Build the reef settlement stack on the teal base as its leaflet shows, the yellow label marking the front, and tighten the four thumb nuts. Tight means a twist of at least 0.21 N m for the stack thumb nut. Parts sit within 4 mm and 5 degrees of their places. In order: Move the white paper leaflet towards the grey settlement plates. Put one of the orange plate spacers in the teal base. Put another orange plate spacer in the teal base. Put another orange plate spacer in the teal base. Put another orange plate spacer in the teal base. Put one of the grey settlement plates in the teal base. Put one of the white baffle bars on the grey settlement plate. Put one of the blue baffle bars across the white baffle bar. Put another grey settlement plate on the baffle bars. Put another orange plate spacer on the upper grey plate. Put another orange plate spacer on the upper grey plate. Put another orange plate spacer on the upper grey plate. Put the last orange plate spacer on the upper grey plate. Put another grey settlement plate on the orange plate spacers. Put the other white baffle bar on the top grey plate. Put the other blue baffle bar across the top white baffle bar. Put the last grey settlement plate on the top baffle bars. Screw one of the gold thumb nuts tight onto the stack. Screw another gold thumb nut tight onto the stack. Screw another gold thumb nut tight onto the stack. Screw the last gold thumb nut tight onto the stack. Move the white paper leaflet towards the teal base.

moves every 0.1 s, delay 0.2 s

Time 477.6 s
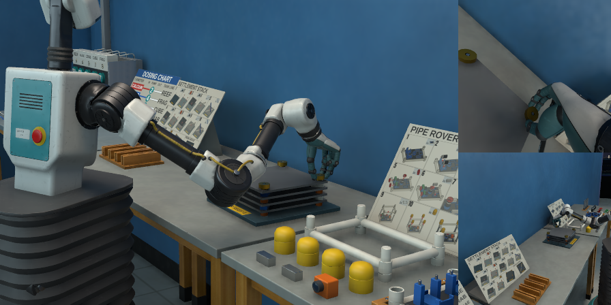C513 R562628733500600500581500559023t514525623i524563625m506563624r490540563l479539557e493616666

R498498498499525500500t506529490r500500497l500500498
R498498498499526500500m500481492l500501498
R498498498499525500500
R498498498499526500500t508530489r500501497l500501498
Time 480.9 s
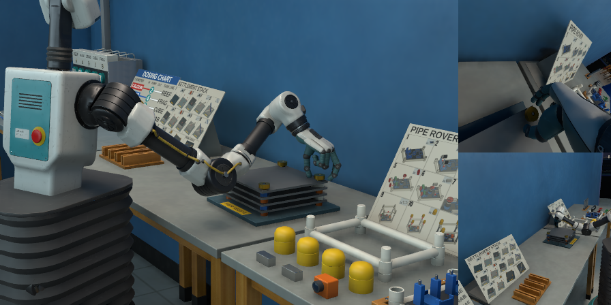C513 R562628733500600500593500462048t515515624i523578625m506579625r490540564l479539559e485620698

R499472499
R499471499
hold
hold
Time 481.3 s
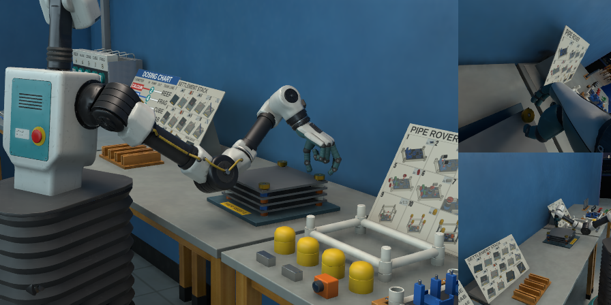C513 R562620733500600501593500462048t515515624i523578625m506579625r490540566l479539559e487616700

hold
hold
R498497500
Rt500497501i500504501m500501500r500500501
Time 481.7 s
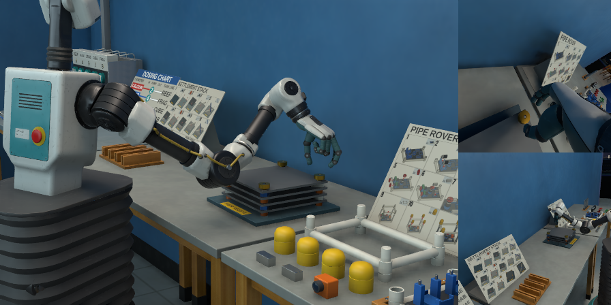C513 R562618733500600500593500462048t515515624i523578625m506579625r490540566l479539559e487616701

Rt500489501i499513502m500508501r499499514l501498505
Rt500480500i498518501m499518501r498511539l501500526
Rt500477498i498522498m498523500r495545553l497523546
Rm498519499r498565539l491557540
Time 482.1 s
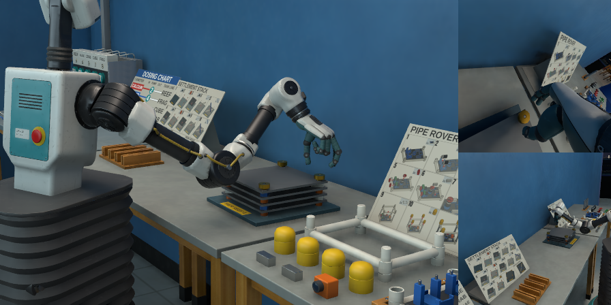C513 R562618733500600500593500462069t515505626i523591627m506587627r490539583l480536568e487615701

Rt500491498r499549517l492558519
Rr501526501l495543496
Rr501510499l501513495
Rl501508496
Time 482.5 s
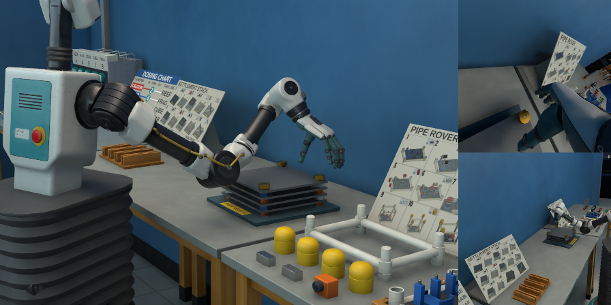C513 R562618733500600500593500462096t515488623i521605624m504605626r487599623l471593608e487615701

R499495499r500503499
R499489499e500490500
R499482499e498482500
R498476500e497475500
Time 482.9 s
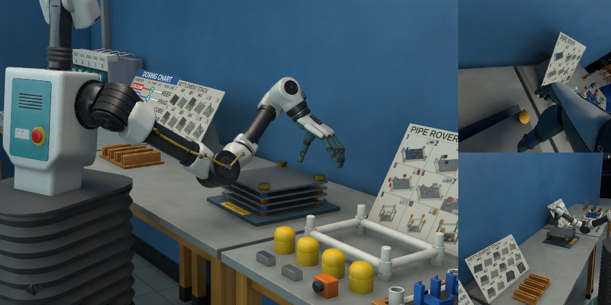C513 R562617733500600500593500462096t515487623i521605624m504606626r488606622l472603603e487615701

R497474500e497473500
R498470500e498470501
R499471500e498471501
R499477500e497475500
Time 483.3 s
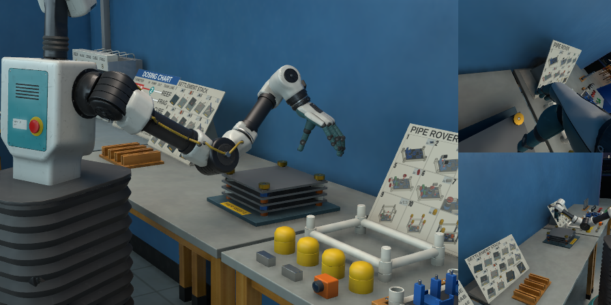C513 R562606733500600501593500462096t515487623i521605624m504606626r487607622l472603603e486603701

R499479500e497476499
R498477500e497475499
R498477500e497475498
R498478499e498475498
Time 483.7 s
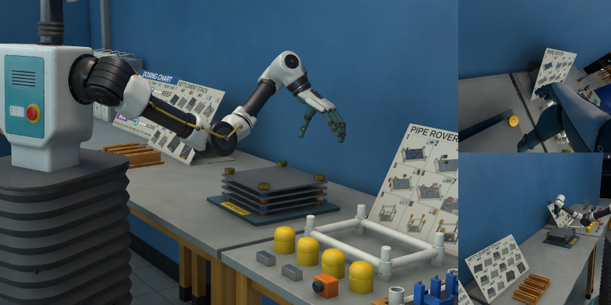C513 R562597733500600500593500462096t515487623i521605624m504606626r487607622l472603603e485593702

R499477499e498475499
R499477500e498475499
R499478500e498476499
R498479500e498477499
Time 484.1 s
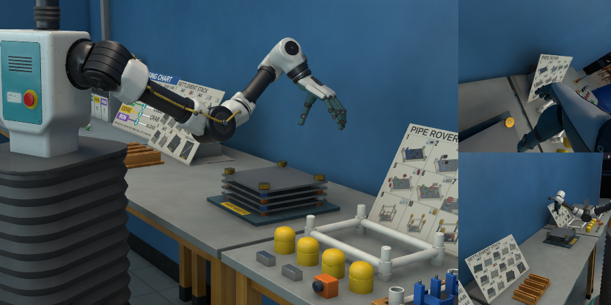C513 R562588733500600500593500462096t515487623i521605624m504606626r487607622l472603603e484583702

R498479500e498477499
R498477500e499475499
R499475500e499474499
R498476500e499475499
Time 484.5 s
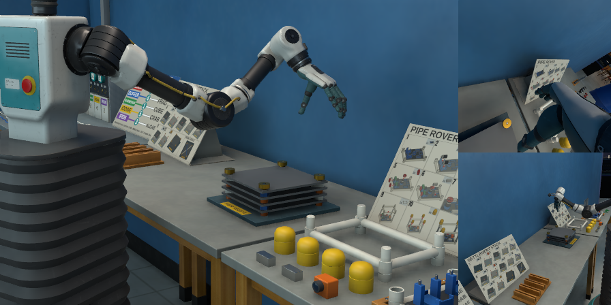C513 R562581733500600500593500462096t515487623i521605624m504606626r487607622l472603603e483576701

R498478500e499476499
R498478499e499476499
R499478499e500476498
R499482500e499479498
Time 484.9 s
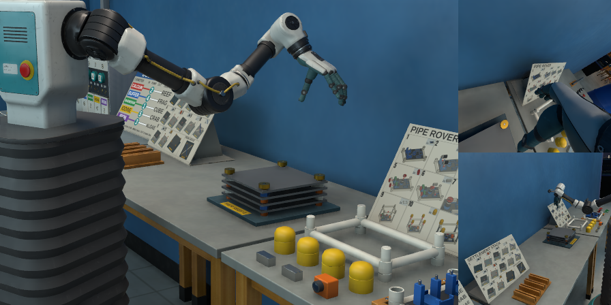C513 R562571733500600500593500462096t515487623i521605624m504606626r487607622l472603603e482563701

R499488500e499485498
hold
R498498499
hold
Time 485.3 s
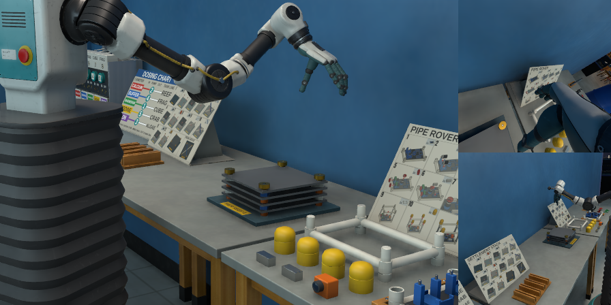C513 R562566733500600500593500462096t515487623i521605624m504606626r487607622l472603603e482557701

hold
hold
hold
B502502502
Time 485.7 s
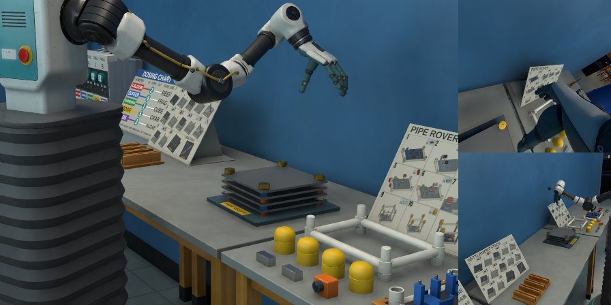C513 R562566733500600500593500462096t515487623i521605624m504606626r487607622l472603603e482558701

B507509509
B515519519
B523530529
B530540538
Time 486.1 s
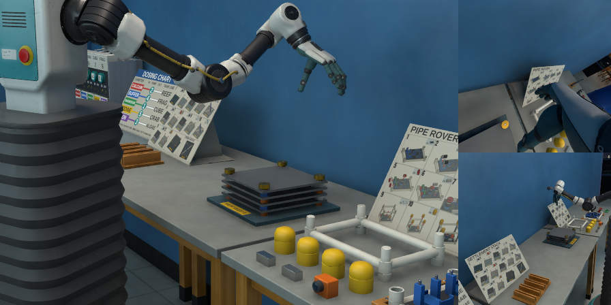C513 R559566740500600501594501465096t515487623i521605624m504606626r487607622l472603603e480558708

B535546543
B537549546
B537550547
B535547546
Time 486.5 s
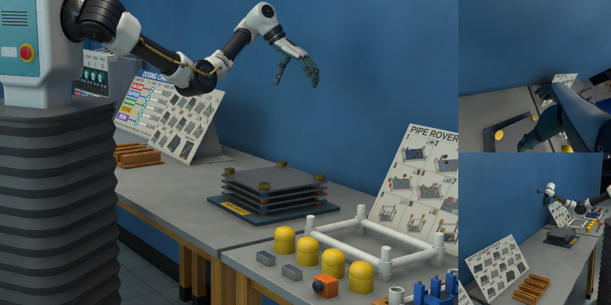C513 R544566780500600500597500475096t515487623i521605624m504606626r487607622l472603603e471558733

B532542541
B527535534
B519525525
B511514515
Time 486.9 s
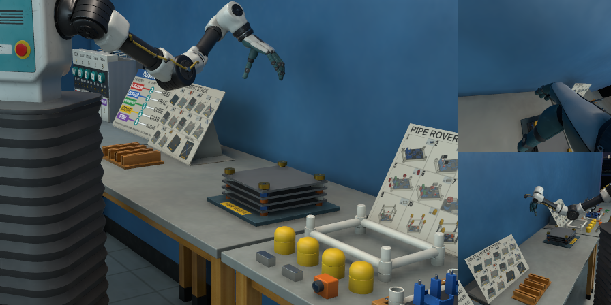C513 R519566826500600500599500488096t515487623i521605624m504606626r487607622l472603603e452558772

B505506506
B507505506
B515509513
B523515522
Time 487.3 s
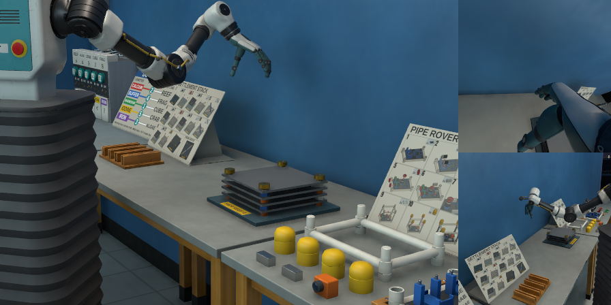C513 R514566834500600500600500491096t515487623i521605624m504606626r487607622l472603603e448558779

B531521529
B537526535
B541529539
B542531541
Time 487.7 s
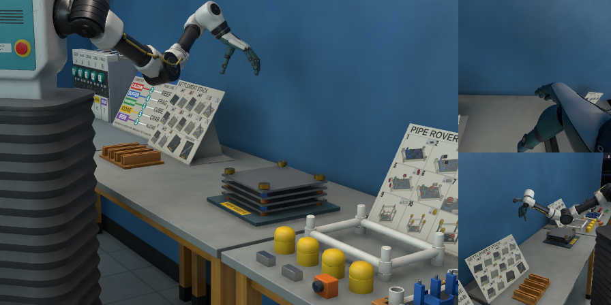C513 R499566862500600501600500500096t515487623i521605624m504606626r487607622l472603603e437557803

B543531541
B542530540
B539527538
B534524534
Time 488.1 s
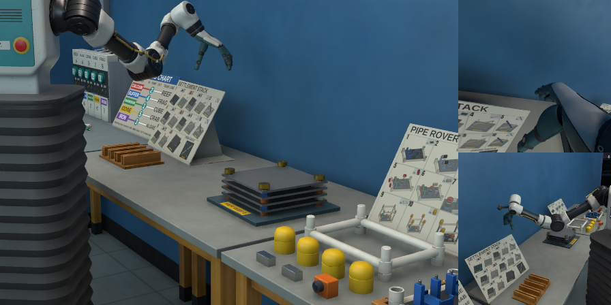C513 R475566899500600500599500512096t515487623i521605624m504606626r487607622l472603603e421558832

B528519527
B521514520
B513509512
hold
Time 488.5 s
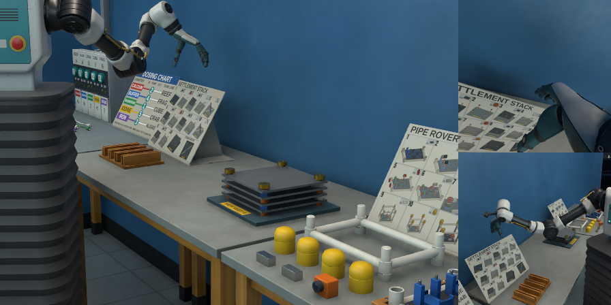C513 R455566923500600500598500520096t515487623i521605624m504606626r487607622l472603603e408558851

hold
hold
hold
hold
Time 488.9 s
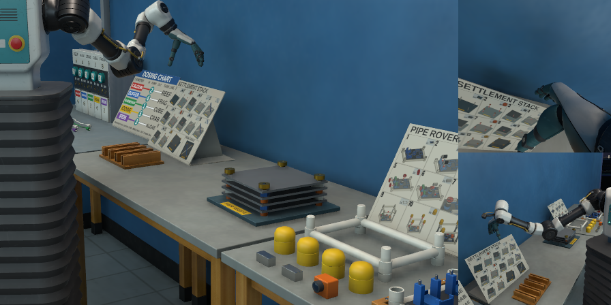C513 R454566924500600501598500521096t515487623i521605624m504606626r487607622l472603603e406558853

hold
hold
hold
hold
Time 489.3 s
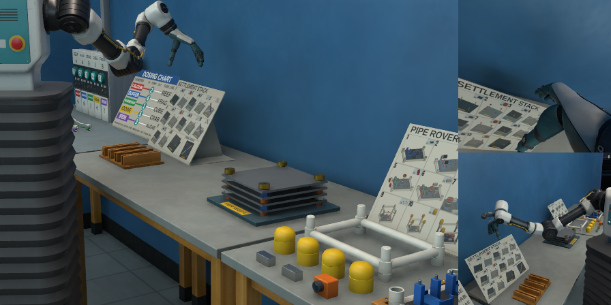C513 R453566925500600500598500521096t515487623i521605624m504606626r487607622l472603603e405557854

R507502503499496501500t500508502i500488501m500492500r500492500l500493503
R515506509499491501500t500512502i500484501m500489500r500488500l500490505
R524511514498487502500t500513501i500486501m500489500r500489500l500490505
R529514515498484504500t500511500i500488500m500489500r500489500l500488503
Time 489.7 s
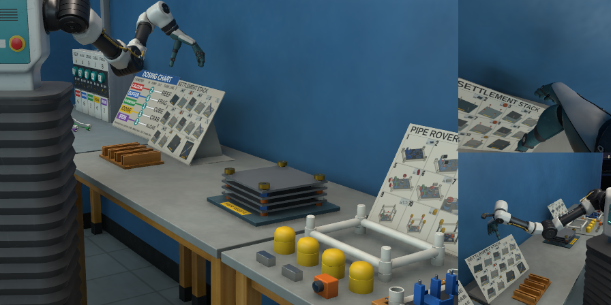C513 R455567926499600499597501524093t515491624i521598625m504602626r488602622l473599605e406557853

R529518511497483507500t500509500i500488500m500488500r500488500l500489502
R527521506497484509500t500511500i500489500m500488500r500488500l500487500
R521523501498488509500t500511500i500488500m500488500r500488500l500490500
R515521499500492507500t500509500i500495500m500488500r500488500l500497500
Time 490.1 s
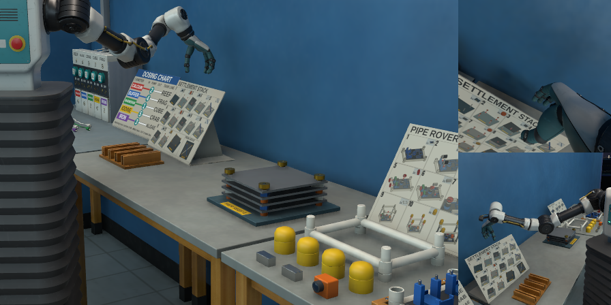C513 R468576932490599493588512547060t515507625i521579626m504585626r488585622l473581610e413547855

R508513498501496504500t500509500i500495500m500495500r500495500l500496500
Rt500508500m500494500r500495500
Rt500503499i500495499m500498499r500497500
Rt501513497i500491498m500493498
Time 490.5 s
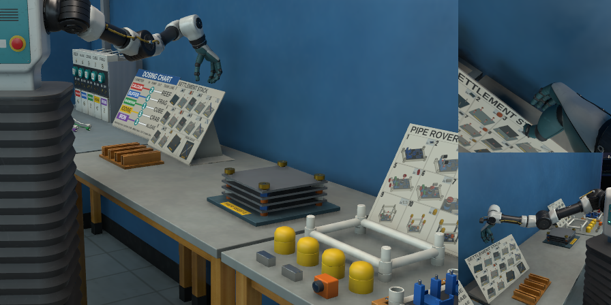C513 R472582932484598492583518553039t515519625i521572626m504575626r488575622l473575609e416544855

Rt500504499i500498499m500499499
R496502497t501510499i500497500m500498500
R492509496t500495501i500505501m500502501
R488516494i500504501
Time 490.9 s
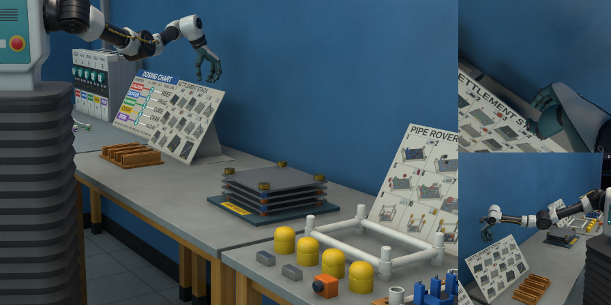C513 R472583932484598492583518553027t515527623i521567624m504571624r488572622l472574609e416544855

R487518493
R488518493
R489518493
R491514495
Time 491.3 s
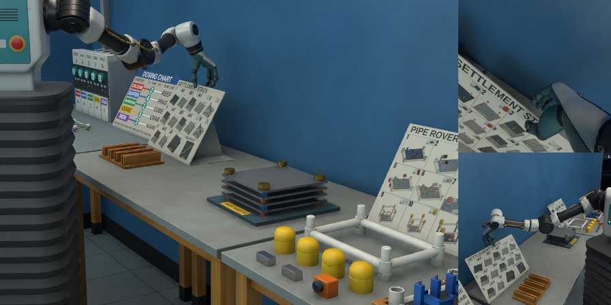C513 R468589930484598492583518553033t515523624i521571625m504572625r488572622l472574609e416551852

hold
R497499498
hold
R499498498
